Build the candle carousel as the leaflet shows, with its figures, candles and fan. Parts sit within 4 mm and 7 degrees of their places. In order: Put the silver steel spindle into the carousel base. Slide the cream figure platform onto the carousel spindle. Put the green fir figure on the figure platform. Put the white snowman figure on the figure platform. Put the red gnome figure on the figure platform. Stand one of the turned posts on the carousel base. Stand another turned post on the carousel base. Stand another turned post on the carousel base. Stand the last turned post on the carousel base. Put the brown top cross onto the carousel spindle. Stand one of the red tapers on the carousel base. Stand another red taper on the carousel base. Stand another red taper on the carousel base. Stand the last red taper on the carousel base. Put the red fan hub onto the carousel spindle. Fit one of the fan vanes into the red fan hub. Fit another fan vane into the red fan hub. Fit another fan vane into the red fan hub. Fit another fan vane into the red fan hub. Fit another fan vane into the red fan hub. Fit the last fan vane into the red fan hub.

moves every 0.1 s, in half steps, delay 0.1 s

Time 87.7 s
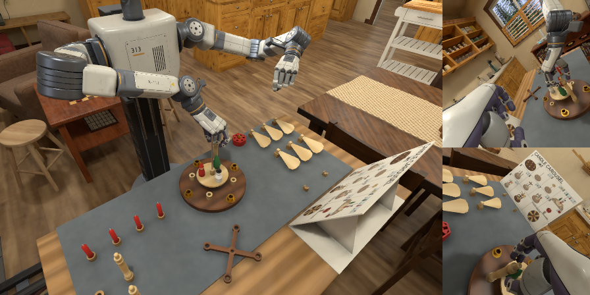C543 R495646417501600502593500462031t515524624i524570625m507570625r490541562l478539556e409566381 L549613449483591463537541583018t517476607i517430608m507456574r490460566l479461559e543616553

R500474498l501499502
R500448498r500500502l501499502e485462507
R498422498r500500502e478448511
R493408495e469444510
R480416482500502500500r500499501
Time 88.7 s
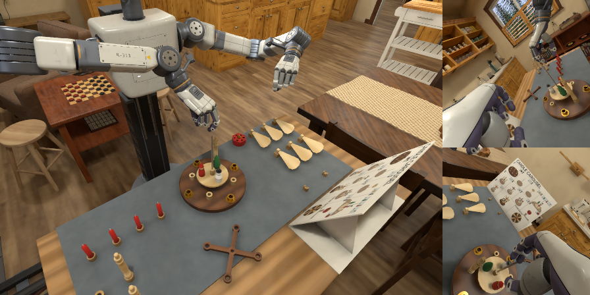C543 R484620407501600501590499457031t515524624i523569625m507570625r490540566l479539559e388553380 L549613449483591463537541583018t517476607i517430608m507456574r490460566l479461559e542616553

R426468425498510500500e398506500
R429472421498512500500e402516502
R433482412500512502500e413520503
R440494406500512502500
R453508401500512500500
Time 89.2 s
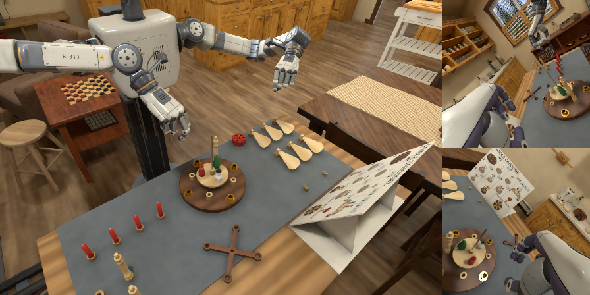C543 R465612386501600501586500449031t515524624i523569625m507570625r490540566l479539559e362556380 L549613449483591463537541583018t517476607i517430608m507456574r490460566l479461559e543616553

R463522397500512500500
R470530394498510502500
R474532395498510502500e485522497
R475532397498512500500e491518498
R475530397498512500500e495520495
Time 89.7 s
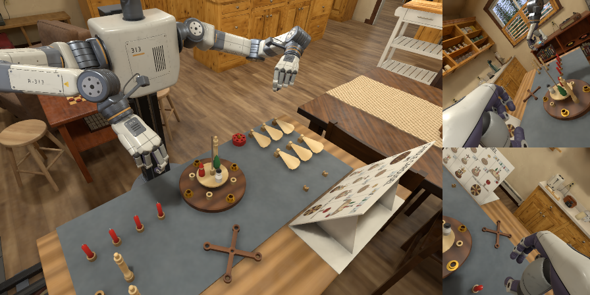C543 R455618359500600501580501440031t515524624i523569625m507570625r490540566l479539559e352564380 L549613449483591463537541583018t517476607i517430608m507456574r490460566l479461559e543616553

R473532395500510500500e501520494
R473532395500510500500
R474532395498512500500
R474532395498512500500
R475532397498512498500
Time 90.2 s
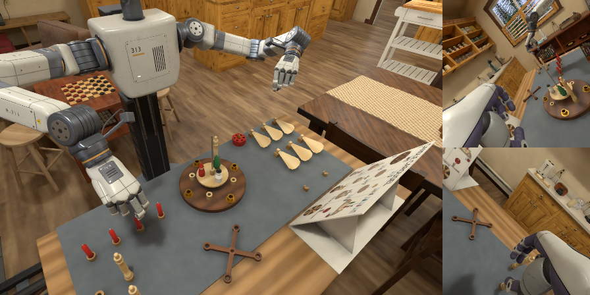C543 R447626331500600501574501433031t515524624i523569625m507570625r490540566l479539559e353569378 L549613449483591463537541583018t517476607i517430608m507456574r490460566l479461559e543616553

R475532397498510498500
R475530397498510500500e538522486
R474532395498512500500e550522484
R474532395498512500500e556528484
R475530399498510500500e564538485
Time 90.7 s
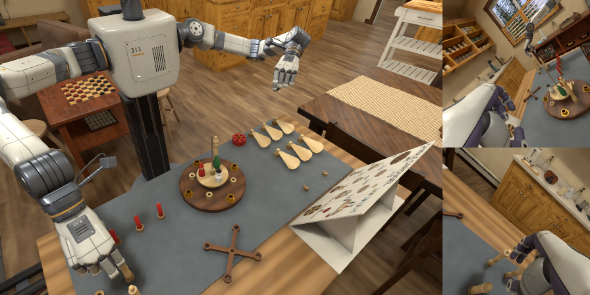C543 R440634304500600501567500426031t515524624i523569625m507570625r490540566l479539559e361576374 L549613449484591463537541584018t517476607i517430608m507456574r490460566l479461559e543616553

R478526415498508500500e567536486
R485520436498508500500
R491510465
R498504488
hold
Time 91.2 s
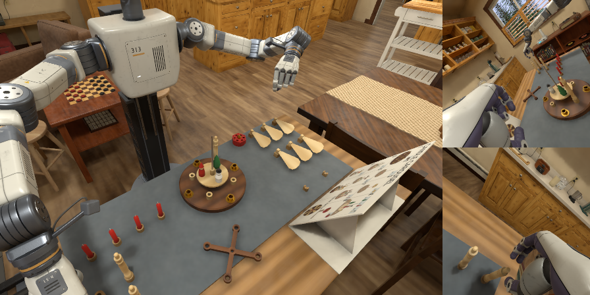C543 R435640285500600500561500421031t514524624i523569625m507570625r490540566l479539559e376584372 L549613449483591463537541584018t517476607i517430608m507456574r490460566l479461559e543616553

R500498500500500500500
R500500500
hold
R500512500
R500530500
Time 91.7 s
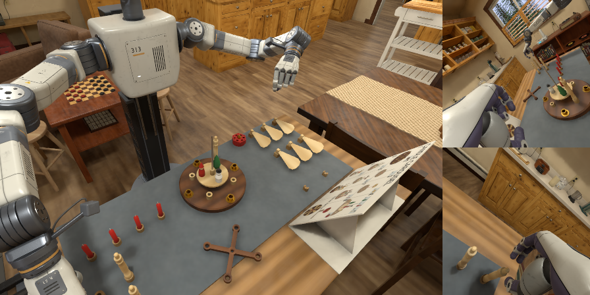C543 R436640285500600500561500421031t514524624i523569625m507570625r490540566l479539559e376584372 L549613449483591463537541583018t517476607i517430608m507456574r490460566l479461559e543616553

R500548500
R500552500
R500542500
R500520500
hold
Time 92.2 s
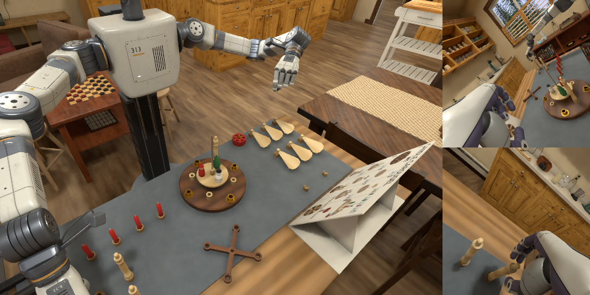C543 R435651285500600500561500421031t514524624i523569625m507570625r490540566l479539559e377589372 L549613449483591463537541584018t517476607i517430608m507456574r490460566l479461559e543616553

hold
Rt501504500i500496500m500496500
hold
Ri500496500m500496500
Rt500503500i500496500m500496500
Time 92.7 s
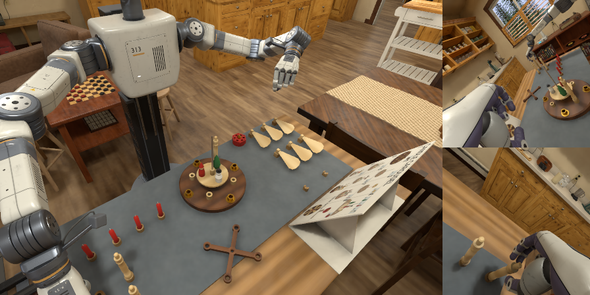C543 R435651285500600500561500421026t515526624i523567625m507567625r490540566l479539559e377590372 L549613449483591463537541583018t517476607i517430608m507456574r490460566l479461559e543616553

Rt500503500i500496500m500496500
Ri500496500m500496500
Rt500503500i500495500m500496500
Rt500503500i500495500m500496500
Rt500503500i500495500m500496500
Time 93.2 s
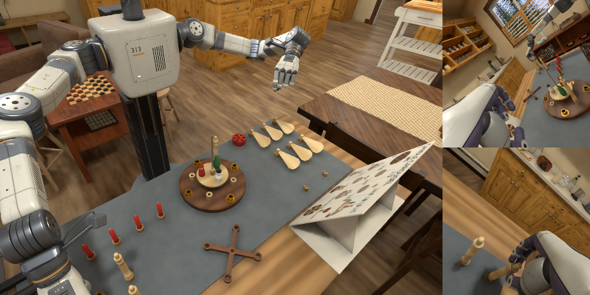C543 R435651285500600500561500421016t515530624i524561625m507561625r490540566l479539559e377590372 L549613449483591463537541583018t517476607i517430608m507456574r490460566l479461559e543616553

Rt500499500i500500499m500495500
Rt499500500i500499500m499500500
Rt500505499i499497499m500499499
Rt501510498i499495499m500498499r500500497l501500498
Rt501508498i499496499m500498499
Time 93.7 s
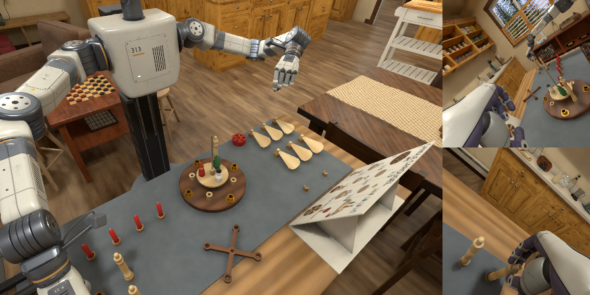C543 R435651285500600500561500421013t515530624i524558626m506558625r490540566l479539559e377590372 L549613449483591463537541583018t517476607i517430608m507456574r490460566l479461559e543616553

R500492500t501508498i499496499m500497499r500500497l501500497
R500478500i499495498r500500497l501500497
R500466500m500497498
R500464500r500500497l500500498
R500472500t501508498r500501497l500500498
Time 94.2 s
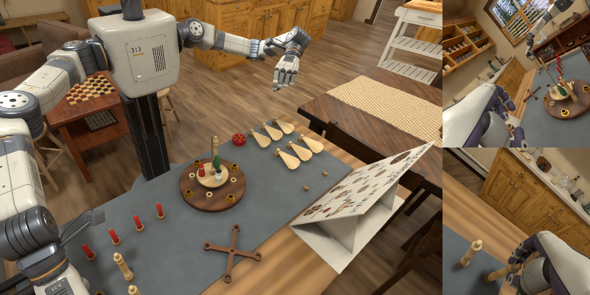C543 R436647285500600500561500421011t515532624i523558625m507558625r490540561l479539555e377588372 L549613449483591463537541584018t517476607i517430608m507456574r490460566l479461559e543616553

Rl500501498
R500496500r500501497l500501498
Rt501509498
Rr500501498l500501499
R501500504m499496499l500501499
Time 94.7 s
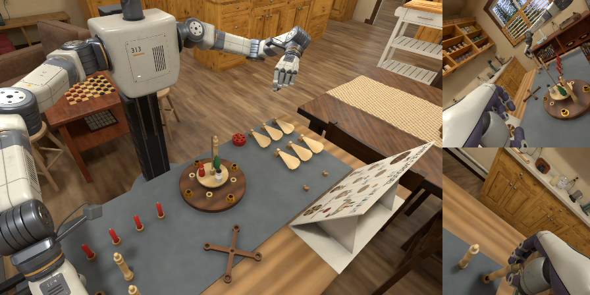C543 R436643285500600500561500421011t515532624i524558625m507558625r490541557l479540552e376586372 L549613449483591463537541583018t517476607i517430608m507456574r490460566l479461559e543616553

R510490518t502509497i499494498r500501499l500501499e486480501
R522480536r500501499l500501499
R535468560t501509497m500496498
R544462577
R548462584502500500500t501510497e473452510
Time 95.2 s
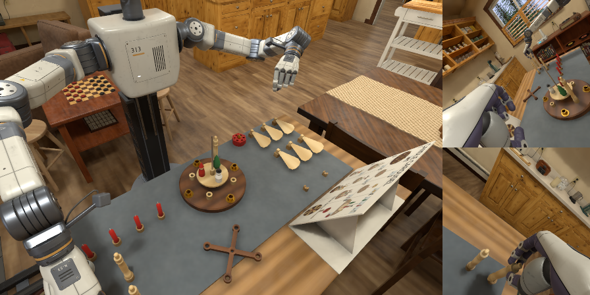C543 R440640292500600500561500421011t515532624i524558625m506558625r490542556l478541551e371580372 L549613449483591463537541583018t517476607i517430608m507456574r490460566l479461559e542616553

R551468588e484456509
R553478589e491464508
R553488591e499470506
R551498592e507474505
R551504592e513478503
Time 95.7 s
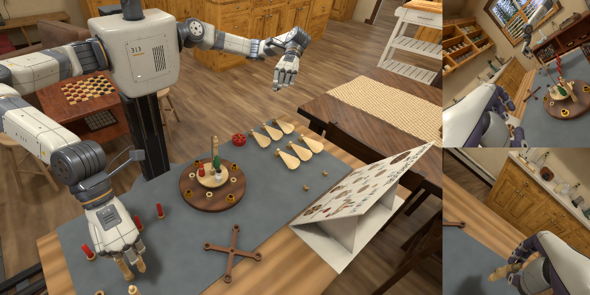C543 R453633315500600500561500421010t515532624i524558625m506558625r490542556l478541551e367570374 L549613449483591463537541583018t517476607i517430608m507456574r490460566l479461559e543616553

R553506591e521484502
R553508591502500500500e527484503
R553510589e535482503
R553510591
R553510591502500500500
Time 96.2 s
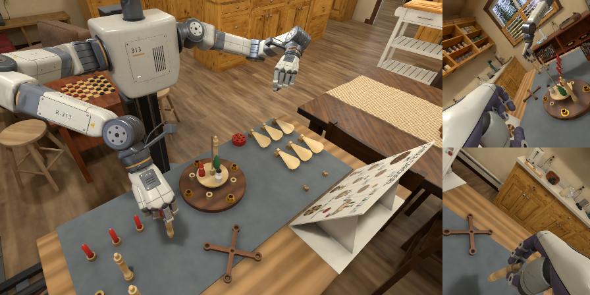C543 R467635339500600501561500421010t515532624i524558625m506558625r490542556l478541551e373565375 L549613449483591463537541584018t517476607i517430608m507456574r490460566l479461559e543616553

R553510591
R551510592502500502500e552488506
R551510592e563486510
R553508591e564488512
R551508588e564492513
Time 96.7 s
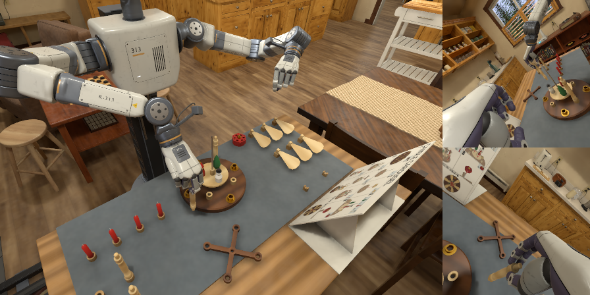C543 R481637362500600502561502421010t515532624i524558625m506558625r490542556l478541551e386562376 L549613449483591463537541584018t517476607i517430608m507456574r490460566l479461559e543616553

R541508573e556496513
R532506555e543498510
R518504529e524498505
R506502509
hold
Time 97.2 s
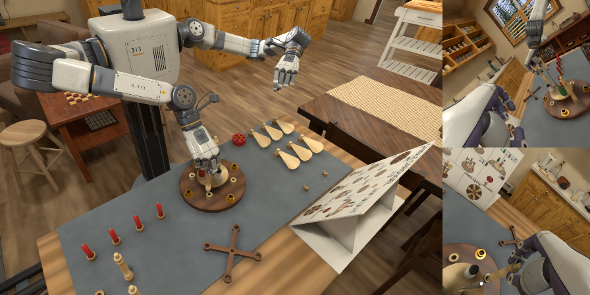C543 R491639379500600502561502421010t515532624i524558625m506558625r490542556l478541551e399561379 L549613449483591463537541583018t517476607i517430608m507456574r490460566l479461559e542616553

hold
hold
R498502500497500496500
R498506500495500495500
R498508500
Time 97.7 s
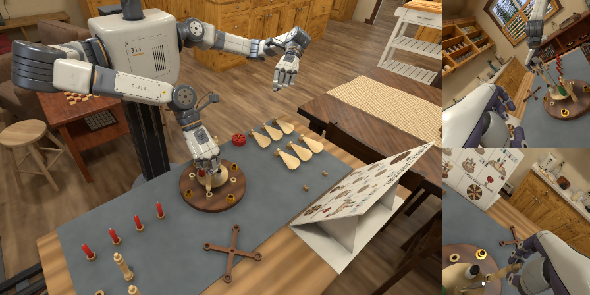C543 R491639379501600501561501421010t515532624i524558625m506558625r490542556l478541551e399561379 L549613449483591463537541583018t517476607i517430608m507456574r490460566l479461559e542616553

R500506500
R500514500
R500522502
R500526500t500509497i499494498
R500524500
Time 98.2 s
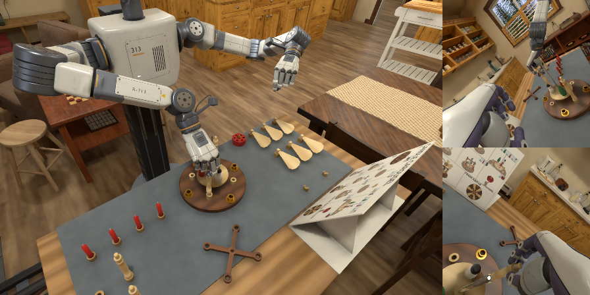C543 R490642379502600500561499421010t515532624i524558625m506558625r490542556l478541551e399563379 L549613449483591463537541583018t517476607i517430608m507456574r490460566l479461559e542616553

R500514500
hold
R500500500
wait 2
Rt501505499i499497499m500498499
Rt500500501i500499500m500499500
Rt500498500i500502500m500502500
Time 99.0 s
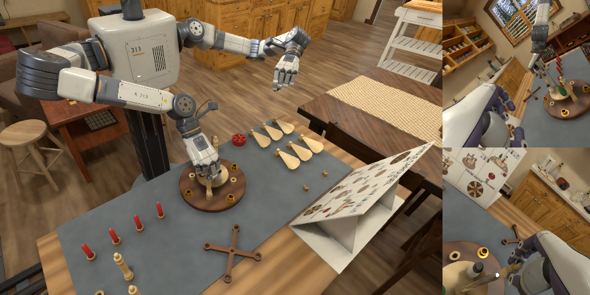C543 R490646379502600500561499421011t514532624i524557625m506558625r490542556l478541551e400565378 L549613449483591463537541583018t517476607i517430608m507456574r490460566l479461559e542616553

Rt500496500i500504500m500504500
Rt500492499i501512500m500511500r500499502l500499501
Rt501492500i500511500m500510500r500497503l501497503
Rt501497500i500507500r500498506l501498505
Ri499502500m500502500r500499504
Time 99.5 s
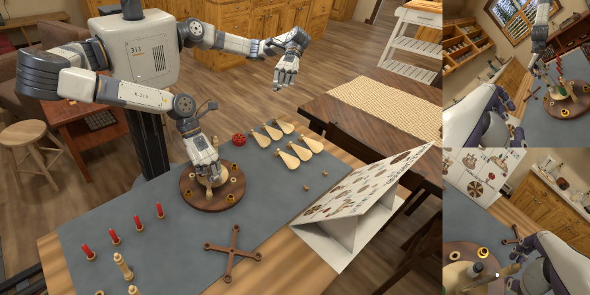C543 R490646379502600500561499421030t515523624i524568625m506568625r490540558l478539553e400565378 L549613449483591463537541583018t517476607i517430608m507456574r490460566l479461559e542616553

R500486500r500500503
R498464498r500500502l500500502e491476506
R494452491r500500502e481470506
R488456480r500500502l500500502e474478501
R479472457r500500502e462492493
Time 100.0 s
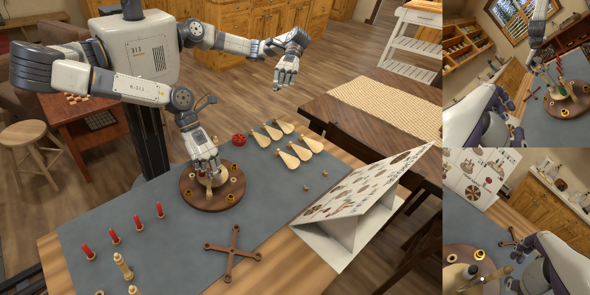C543 R489639378502600500561499421030t515524624i524569625m506569625r490540563l478539557e398561379 L549613449483591463537541583018t517476607i517430608m507456574r490460566l479461559e543616553

R469488429r500500502l501500502e453502489
R459502410e444512487
R454506403r500500501e444516487
R451508400e447518488
R453506399e453518491
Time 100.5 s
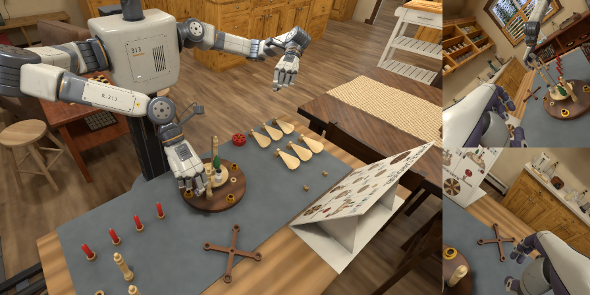C543 R480637358502600500561499421030t515524624i524569625m506569625r490540566l479539559e386562376 L549613449483591463537541583018t517476607i517430608m507456574r490460566l479461559e543616553

R453506399e458520492
R455506399e466522493
R455506399500500502500e473520495
R453506399e481520496
R453504399e485524495
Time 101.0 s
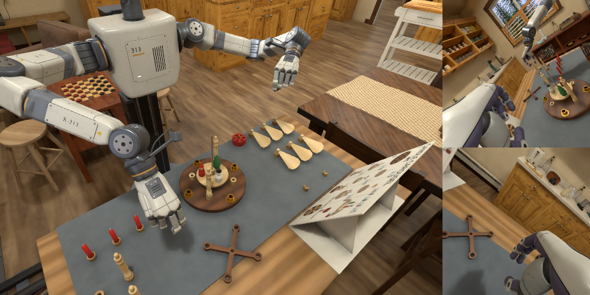C543 R467638331501600501561500421030t515524624i524569625m506569625r490540566l479539559e376567374 L549613449483591463537541583018t517476607i517430608m507456574r490460566l479461559e543616553

R453504399e491526494
R453506399e497528495
R453506401
R459506410
R467504427
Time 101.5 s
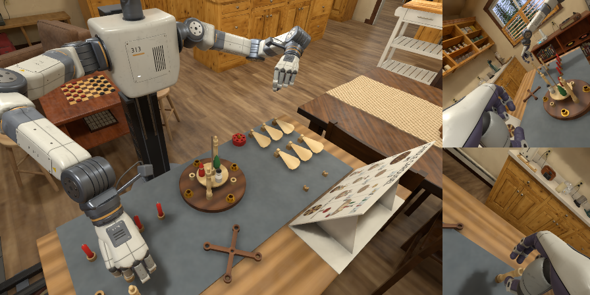C543 R455640305501600501561500421030t515524624i524569625m506569625r490540566l479539559e374574373 L549613449483591463537541583018t517476607i517430608m507456574r490460566l479461559e543616553

R478502453
R489500478
hold
hold
hold
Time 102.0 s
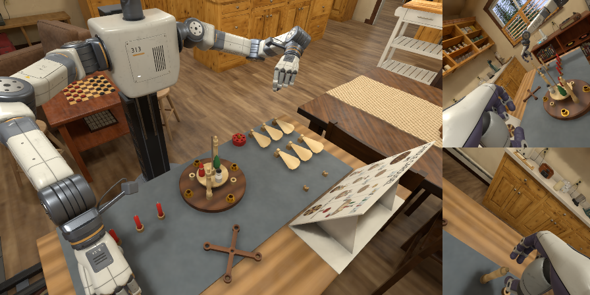C543 R451640297501600500561500421030t515524624i524569625m506569625r490540566l479539559e377579372 L549613449483591463537541583018t517476607i517430608m507456574r490460566l479461559e543616553

R502520500
R502542502500500502500
R502554502
R502548500498500500500e508516498
R500530500
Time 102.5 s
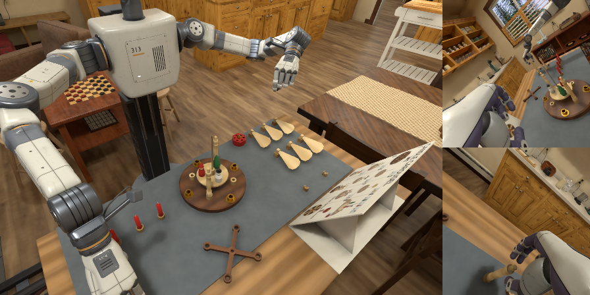C543 R451648297500600500561500421030t515524624i524569625m506569625r490540566l479539559e378583372 L549613449483591463537541584018t517476607i517430608m507456574r490460566l479461559e543616553

hold
hold
R500500500t500504500i500496500m500496500
hold
Ri500495500m500496500
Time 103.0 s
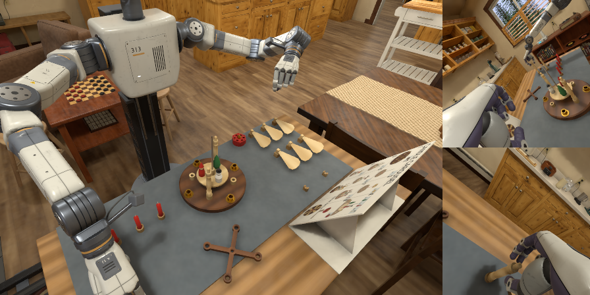C543 R451651297500600499561500421026t515526624i524567625m506567625r490540566l479539559e378584372 L549613449483591463537541583018t517476607i517430608m507456574r490460566l479461559e543616553

Rt500503500i500495500m500496500
Ri500495500m500496500
Rt500503500i500495500m500496500
Rt500503500i500495500m500496500
Rt500503500i500495500m500496500
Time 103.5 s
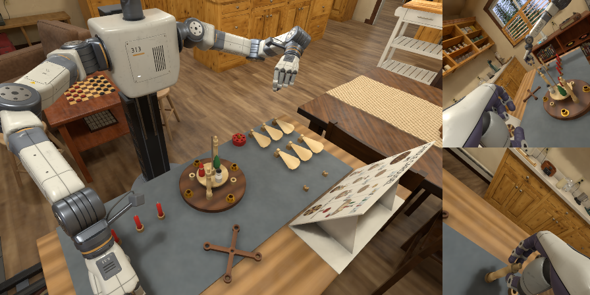C543 R451651297500600500561500421015t515530624i524560625m506561625r490540566l479539559e379584372 L549613449483591463537541583018t517476607i517430608m507456574r490460566l479461559e543616553

Rt500503500i500495500m500496500
Rt500501500i500499500m501500500
Rt500505499i499498499m500499499r500500499
Rt501510497i499497498m500497498r500500497l500500498
R500498500t501511497i499495498m500495498
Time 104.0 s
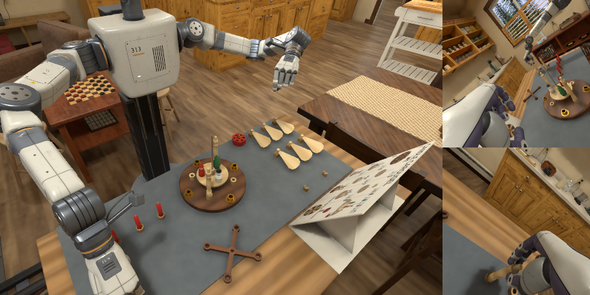C543 R451651297500600499561500421012t515531624i524557626m506560625r490540565l479539559e379584372 L549613449483591463537541583018t517476607i517430608m507456574r490460566l479461559e543616553

R500486500m500495498r500500497l501500497
R500472500t501510497i499494498m500494498r500500497
R500464500l501501497
R500466500r500500497
R500478500
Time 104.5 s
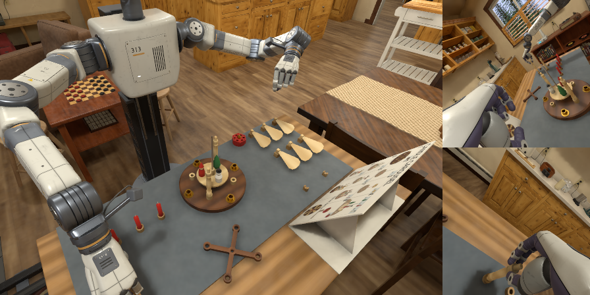C543 R451645297500600499561499421010t515533624i524556625m507559625r491540561l480540555e378582372 L549613449483591463537541583018t517476607i517430608m507456574r490460566l479461559e543616553

R500492500r499500497l500500498
hold
hold
R516498519r500501499l500501499
R533496542e502480502
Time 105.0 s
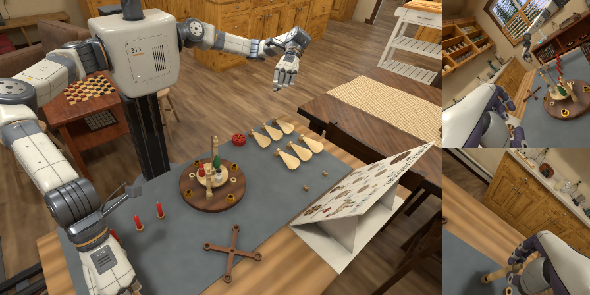C543 R452643297500600500561500421010t515533624i524556625m507559625r490540558l479540553e377580372 L549613449483591463537541583018t517476607i517430608m507456574r490460566l479461559e543616553

R554494564e509468504
R565492579r500501499l500501499e515466505
R571492586e524468505
R569492586500500502500e530472506
R571492586r499502499e537472509
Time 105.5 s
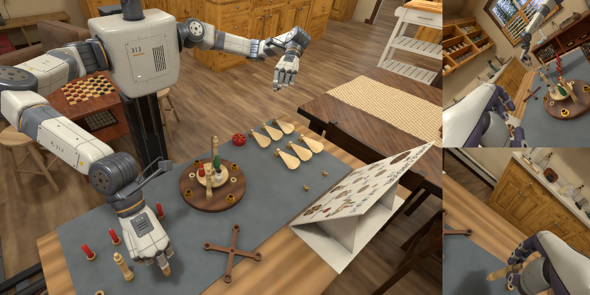C543 R467642316500600499561499421010t515533624i524556625m507559625r490541556l478542551e380573373 L549613449483591463537541583018t517476607i517430608m507456574r490460566l479461559e543616553

R571492588e543472510
R571492588500500500500e547476511
R571492586e549480512
R567494586e552482514
R565492591498500500500e555480517
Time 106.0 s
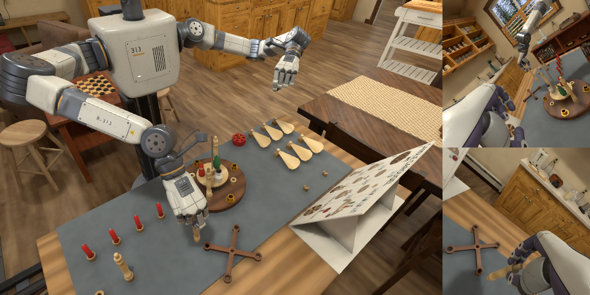C543 R485640338499600499561500421010t515533624i524556625m507559625r490543556l478542551e391567376 L549613449483591463537541584018t517476607i517430608m507456574r490460566l479461559e543616553

R560494594e555482519
R555496599e551484520
R547498601e551484522
R542498604e550482525
R539500602e550486526
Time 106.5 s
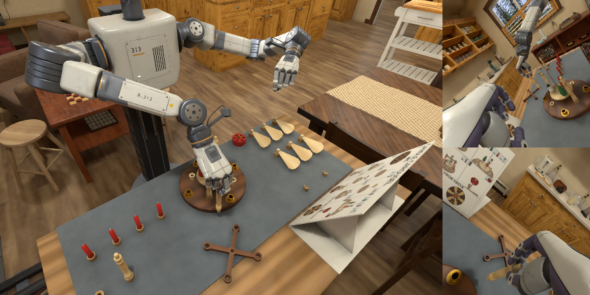C543 R500639363499600498561499421010t515533624i524556625m507559625r490543556l478542551e405562381 L549613449483591463537541584018t517476607i517430608m507456574r490460566l479461559e543616553

R540500604e553492528
R538502605e551512520
R536500599498500502500e549514521
R529502584t502510497i499495499m499494497e546506525
R523500565
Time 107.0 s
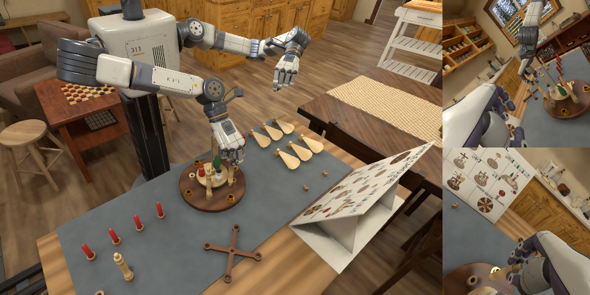C543 R510639390498600497561499421010t515533624i524556625m507559625r490543556l478542551e418562387 L549613449483591463537541584018t517476607i517430608m507456574r490460566l479461559e543616553

R513500536
R504498511
hold
hold
hold
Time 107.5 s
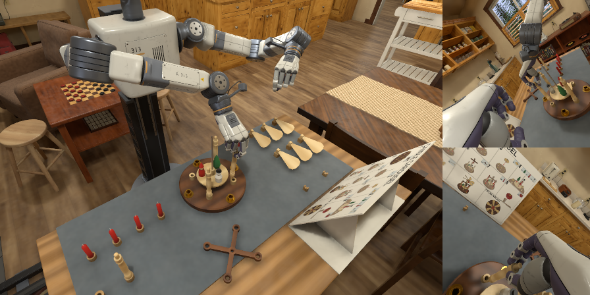C543 R512639397498600497561499421010t516533624i524557626m506558625r490543556l478542551e424562390 L549613449483591463537541583018t517476607i517430608m507456574r490460566l479461559e543616553

R500500500503500493500
R498500498503500487500
hold
hold
R500500500502500500500
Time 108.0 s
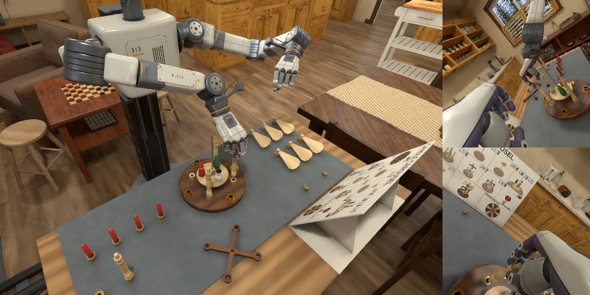C543 R512639396504600499561496421010t516533624i524557626m506558625r490543556l478542551e421562389 L549613449483591463537541583018t517476607i517430608m507456574r490460566l479461559e543616553

hold
hold
R502504500
R502510500
R500516500
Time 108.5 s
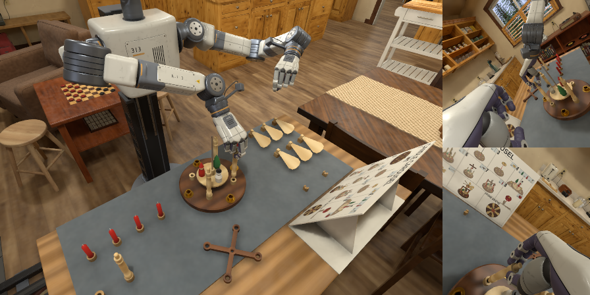C543 R512639396504600500561497421010t516533624i524557626m506558625r490543556l478542551e421562388 L549613449483591463537541583018t517476607i517430608m507456574r490460566l479461559e543616553

R500518500
R500518500
R500518500
R500518500
R500518500
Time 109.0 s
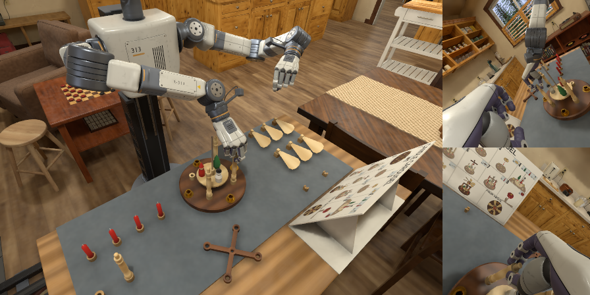C543 R512644396504600499561497421010t516533624i524557626m506558625r490543556l478542551e422565388 L549613449483591463537541583018t517476607i517430608m507456574r490460566l479461559e543616553

hold
Rt500510497i498494497m500495498
R500502500
hold
hold
Rt500505499i499497499m500498499
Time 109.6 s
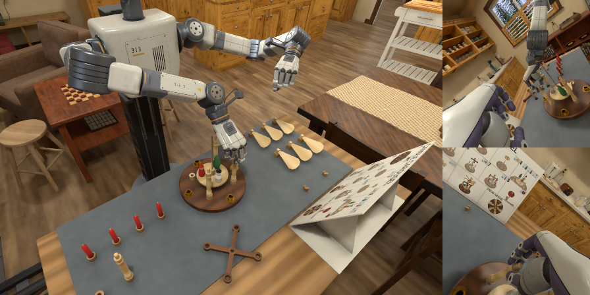C543 R512646396504600499561497421011t516532624i524557626m506559625r490543556l478542551e423567388 L549613449483591463537541583018t517476607i517430608m507456574r490460566l479461559e543616553

Rt501500500i500500501m500499500
Rt500498500i500502500m500502500
Rt500496500i500504500m500504500
Rt499492500i501512500m500510500r500499502l500499501
Rt499492500i500512500m500510500r501497503l500500503
Rt500496500i500508499m500506500r500498506l501498505
Rt500499500i499502499r500499504l500499503
R500486500l501498504e496486503
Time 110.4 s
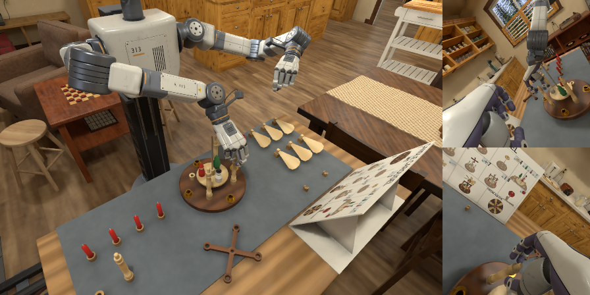C543 R512646396504600499561497421031t515524624i524569625m506569625r490540559l478541554e423567388 L549613449483591463537541583018t517476607i517430608m507456574r490460566l479461559e543616553

R498464498i500500501m501500501r500501504e490474502
R493452493500498500500l501499503e479470498
R486454480500494500500r500500502e469476490
R476470460500490500500r500500502e453484479
R462486434500486500500l500500501e436494468
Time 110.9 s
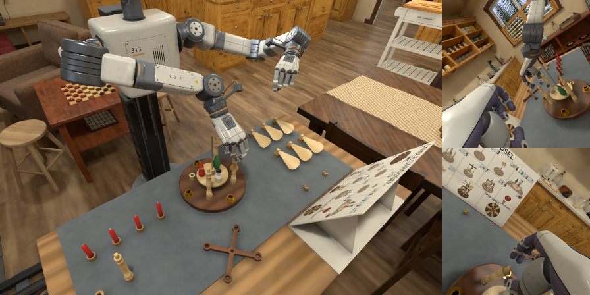C543 R511638395504600499563497422031t515524624i524570626m507569626r490541565l479539559e419562387 L549613449483591463537541583018t517476607i517430608m507456574r490460566l479461559e543616553

R452498416500482502500r500500501e423504463
R447498409500478502500e417510464
R444500407500478500500e416512468
R446500407500478500500
R444500407500478500500
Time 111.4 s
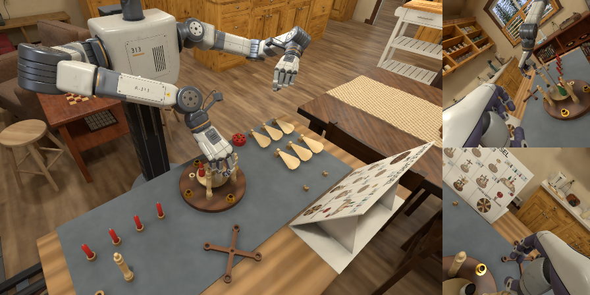C543 R498636374503600500575497434031t515524624i524570626m507569626r490541566l479539560e399562379 L549613449483591463537541583018t517476607i517430608m507456574r490460566l479461559e543616553

R438502408498478502500
R433504414498478502500e428520486
R428504419500478502500e429520490
R423504424500478500500e427526492
R418506429498478500500e427532494
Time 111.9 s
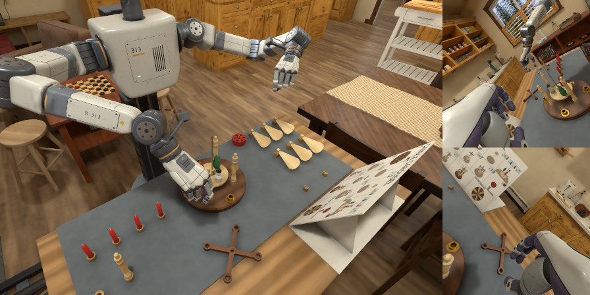C543 R482636351502600501586498450031t515524624i524570626m507569626r490541566l479539560e380568374 L549613449483591463537541583018t517476607i517430608m507456574r490460566l479461559e543616553

R417508431498478502500e434536497
R415508432498476502500e439536500
R417508431498476500500e451536500
R417508431500478502500
R417508431500478502500
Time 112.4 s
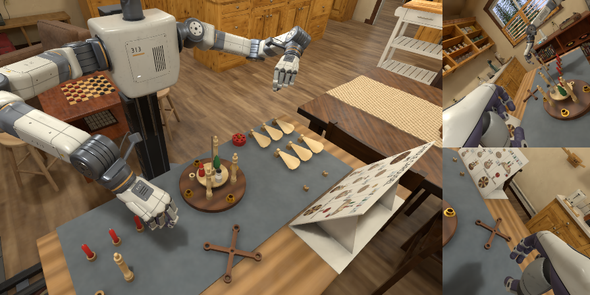C543 R460638332502600500595498468031t515524624i524570626m507569626r490541566l479539560e363577374 L549613449483591463537541583018t517476607i517430608m507456574r490460566l479461559e543616553

R419508433498478502500
R424508438498480502500
R439506451498482500500
R461502467498488500500e502506500
R483500485e504496499
